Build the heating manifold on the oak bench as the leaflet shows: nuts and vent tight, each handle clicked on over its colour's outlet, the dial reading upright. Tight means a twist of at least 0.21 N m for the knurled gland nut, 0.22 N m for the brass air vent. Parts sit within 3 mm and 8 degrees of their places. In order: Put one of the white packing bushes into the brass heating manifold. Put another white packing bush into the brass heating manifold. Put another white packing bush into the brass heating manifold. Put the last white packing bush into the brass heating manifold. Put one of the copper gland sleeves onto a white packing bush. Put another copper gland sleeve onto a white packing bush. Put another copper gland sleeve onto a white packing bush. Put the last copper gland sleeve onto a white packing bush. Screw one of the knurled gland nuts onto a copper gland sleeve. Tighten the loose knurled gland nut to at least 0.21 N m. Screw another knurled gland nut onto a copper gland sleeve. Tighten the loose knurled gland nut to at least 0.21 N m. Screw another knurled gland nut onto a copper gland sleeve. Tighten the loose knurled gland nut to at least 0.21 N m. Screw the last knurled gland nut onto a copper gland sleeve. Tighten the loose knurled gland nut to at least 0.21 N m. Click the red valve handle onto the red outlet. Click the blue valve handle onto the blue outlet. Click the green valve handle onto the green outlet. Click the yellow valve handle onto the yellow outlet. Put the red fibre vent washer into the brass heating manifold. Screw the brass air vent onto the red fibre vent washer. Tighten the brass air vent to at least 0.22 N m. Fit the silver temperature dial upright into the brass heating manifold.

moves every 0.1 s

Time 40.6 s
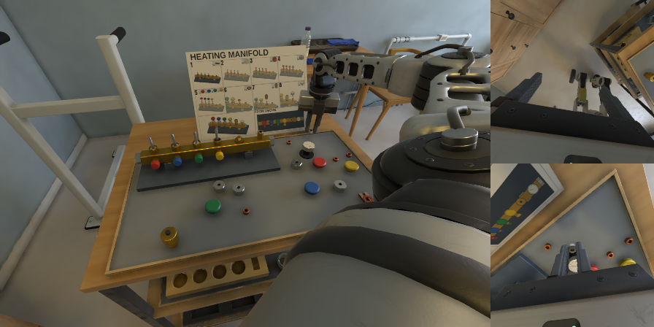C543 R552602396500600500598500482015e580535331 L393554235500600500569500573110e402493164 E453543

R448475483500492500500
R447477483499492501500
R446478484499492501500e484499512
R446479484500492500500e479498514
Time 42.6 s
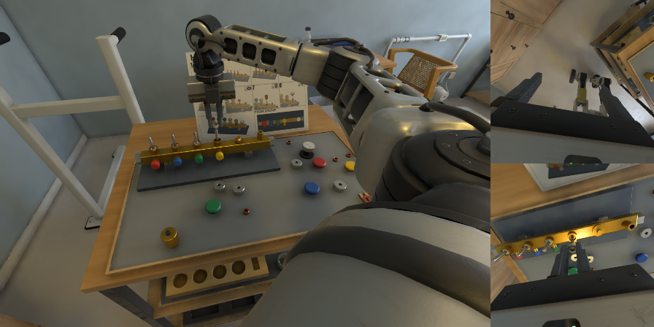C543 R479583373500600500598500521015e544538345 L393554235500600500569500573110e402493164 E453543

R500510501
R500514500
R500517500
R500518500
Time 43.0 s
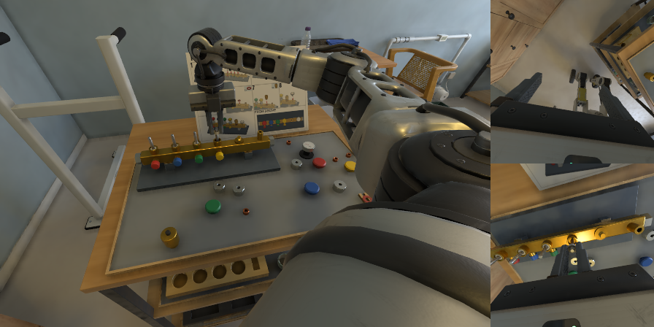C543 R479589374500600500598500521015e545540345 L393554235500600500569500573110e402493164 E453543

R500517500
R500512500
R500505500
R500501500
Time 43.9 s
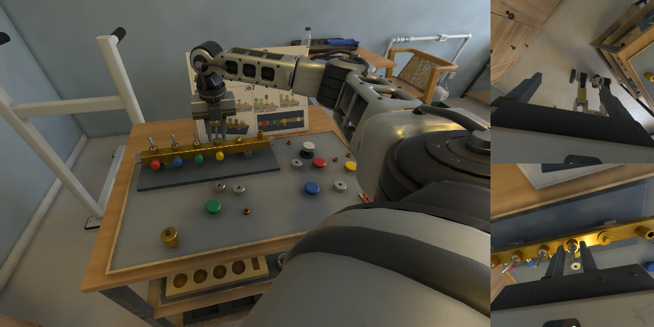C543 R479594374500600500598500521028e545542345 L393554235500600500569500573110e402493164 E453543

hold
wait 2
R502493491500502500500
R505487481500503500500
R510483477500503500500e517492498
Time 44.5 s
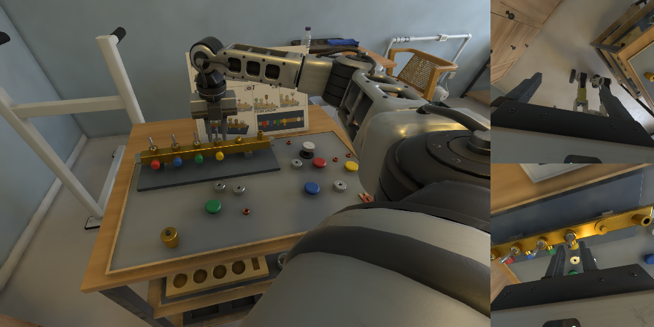C543 R481590368500600500598500518028e547541345 L393554235500600500569500573110e402493164 E453543

R518483478500503500500e524491496
R535486484499504500500e538491491
R551491491499504500500
R558497497499503500500
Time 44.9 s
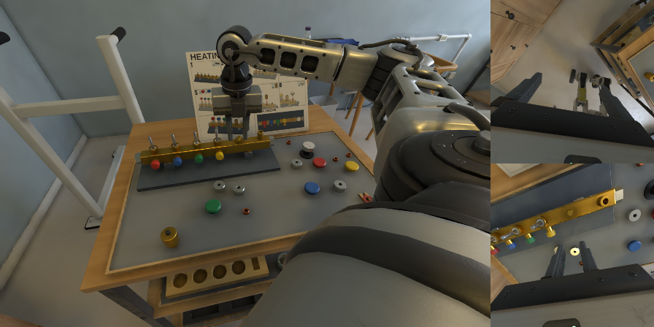C543 R498585362500600500599500512028e563537341 L393554235500600500569500573110e402493164 E453543

R559501502500503500500
R559504506500504500500
R559506509499504500500
R559509510499503499500
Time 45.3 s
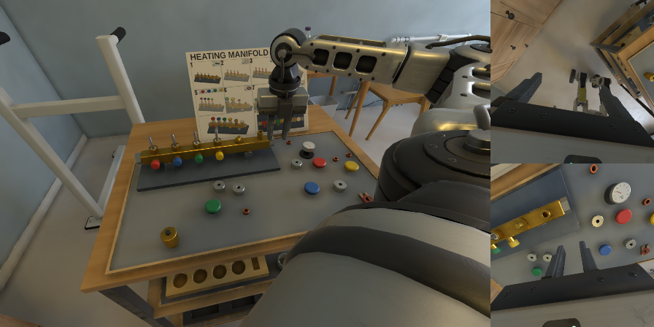C543 R524587365499600500600501507028e583533329 L393554235500600500569500573110e402493164 E453543

R558511511500503499500
R557513512500504500500
R556515512500504500500
R555518513500504500500e516495479
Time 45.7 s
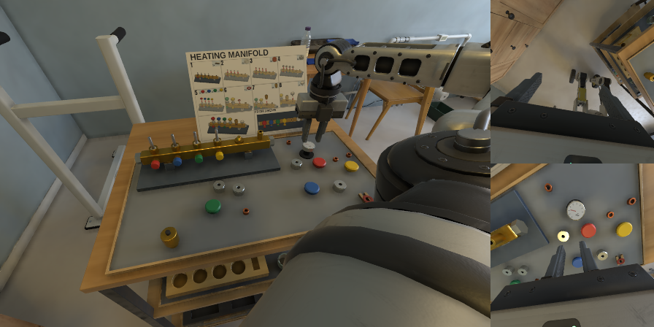C543 R549593370500600500600500501028e595528317 L393554235500600500569500573110e402493164 E453543

R554521513500504499500e511499485
R551526512500503499500
R545531511500503500500
R531530508501503500500
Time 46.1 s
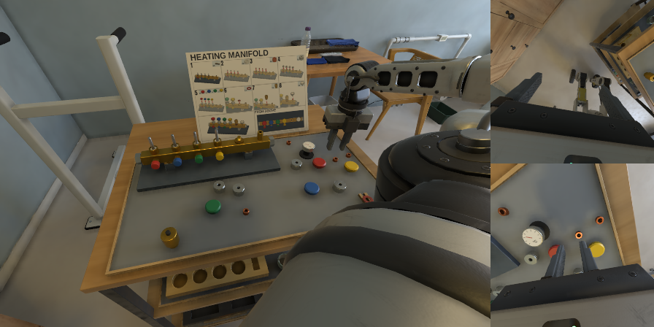C543 R570606375499600499600501496028e597528313 L393554235500600500569500573110e402493164 E453543

R515524504501503499500
R505514501
hold
R500500500
hold
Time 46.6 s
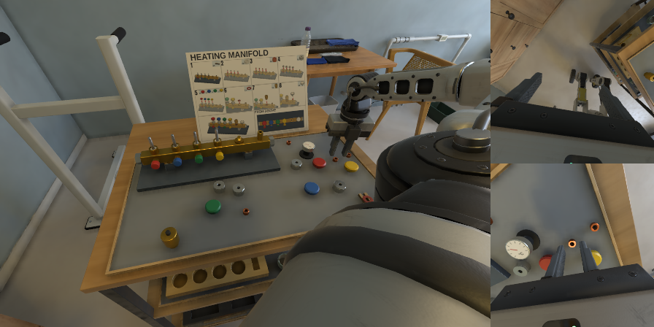C543 R573611376500600500600500494028e597528314 L393554235500600500569500573110e402493164 E453543

R500501500
R499506500
R499511500
R500513500
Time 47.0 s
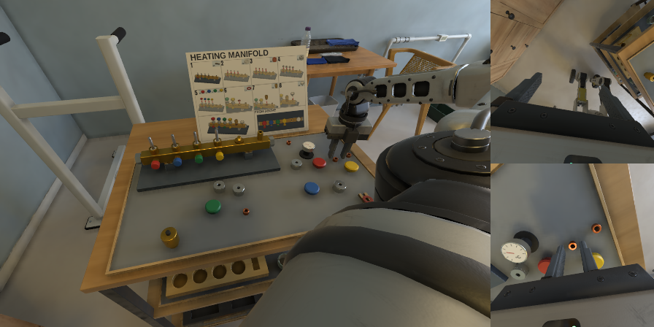C543 R573614376500600500600500494028e596528315 L393554235500600500569500573110e402493164 E453543

R500511500
R500506500
hold
hold
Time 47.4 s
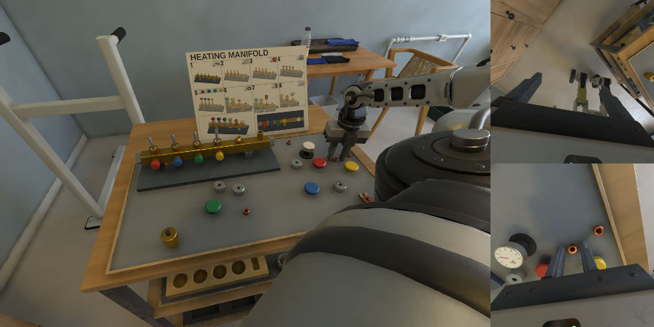C543 R573616376500600500600500494028e595529316 L393554235500600500569500573110e402493164 E453543

R500500500500500500485
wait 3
R500501500500500500497
hold
R500500500
hold
hold
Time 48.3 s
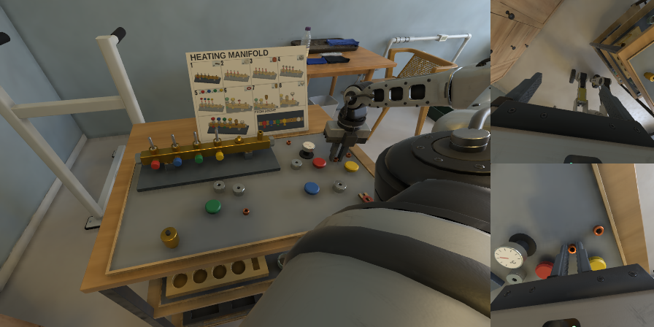C543 R573616376500600500600500494015e595529316 L393554235500600500569500573110e402493164 E453543

R495487500500499500500
R488472499500497500500
R474464498500497501500
R460463497500497500500
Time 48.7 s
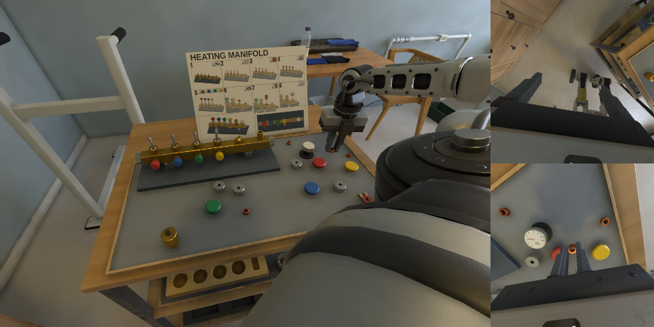C543 R564604375500600500600500498015e596528314 L393554235500600500569500573110e402493164 E453543

R450468496500497500500
R446473495500497500500
R444477495499497500500
R442481495499497500500
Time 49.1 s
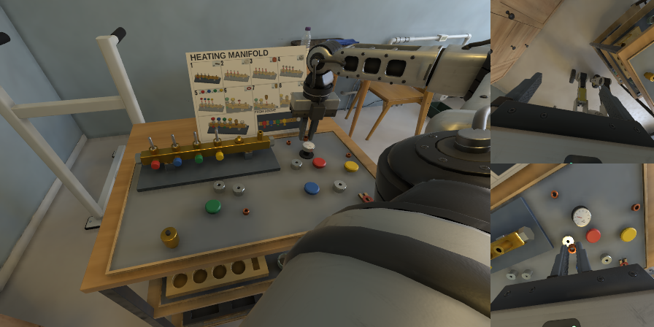C543 R540592373500600500600500502015e591530321 L393554235500600500569500573110e402493164 E453543

R441484495500497500500
R441485495500497500500
R440487495500497500500
R440488495500497501500
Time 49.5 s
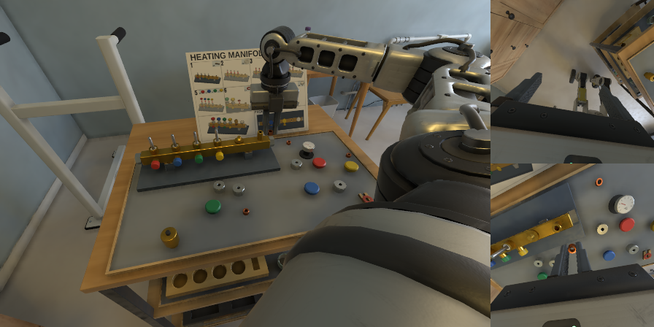C543 R513586371500600500600500507015e578535333 L393554235500600500569500573110e402493164 E453543

R440489495500497501500e457504525
R440490495500497500500
R440491495500497500500
R439494495500497500500
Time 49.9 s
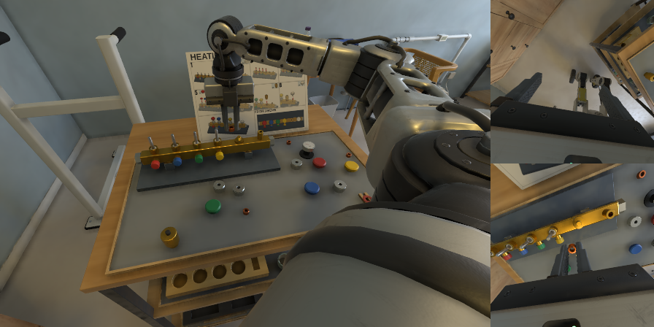C543 R487582369500600500599500512015e557536343 L393554235500600500569500573110e402493164 E453543

R439494495500497501500
R440494495500497501500
R439495495500497500500
R439497495501497500500
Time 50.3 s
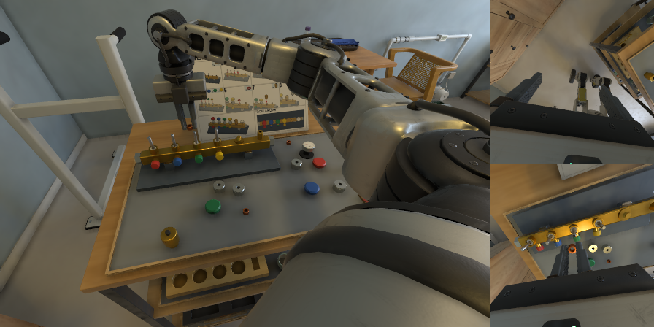C543 R459579366501600499599500516015e530536346 L393554235500600500569500573110e402493164 E453543

R439499495501497501500
R442500495501497501500
R454504496
R470506498500498500500
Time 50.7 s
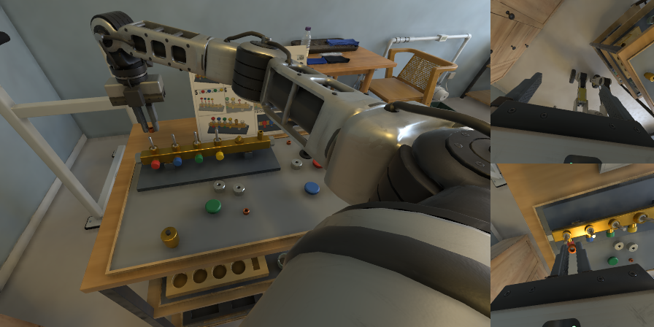C543 R437580364501600500598500519015e506534340 L393554235500600500569500573110e402493164 E453543

R486505501
R496502501
R500500501501500501500
hold
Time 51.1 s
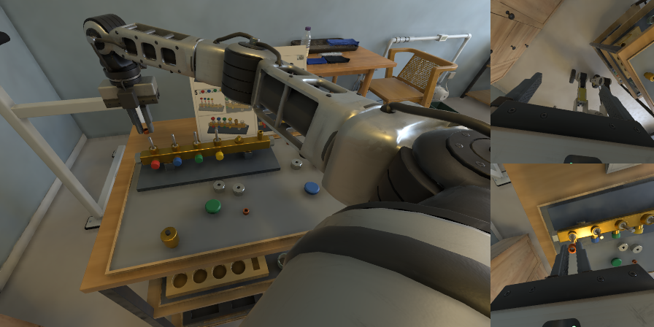C543 R435581364500600500598500520015e501534337 L393554235500600500569500573110e402493164 E453543

hold
R500504500
R500508500
R500510501
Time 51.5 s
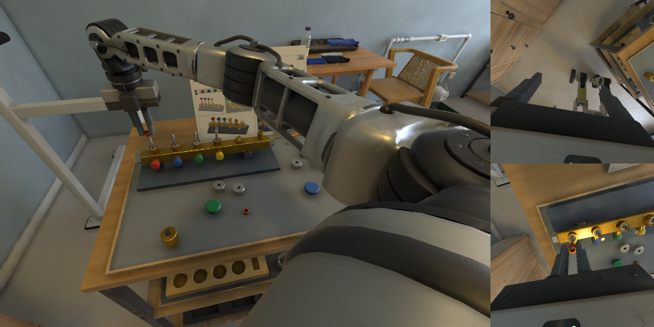C543 R435583365500600500598500520015e501535338 L393554235500600500569500573110e402493164 E453543

R500510501
R500514500
R500517499
R500519500
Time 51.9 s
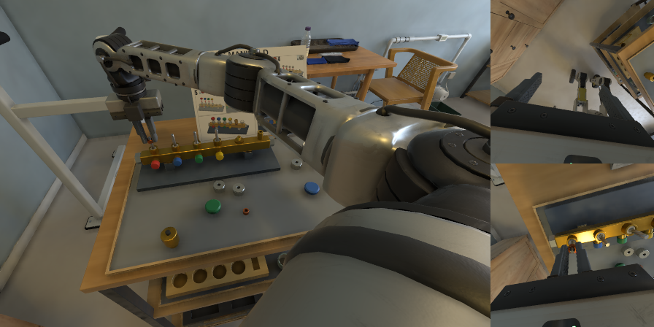C543 R435589364500600500598500520015e502538337 L393554235500600500569500573110e402493164 E453543

R500518500
R500512500
R500505500
R500501500
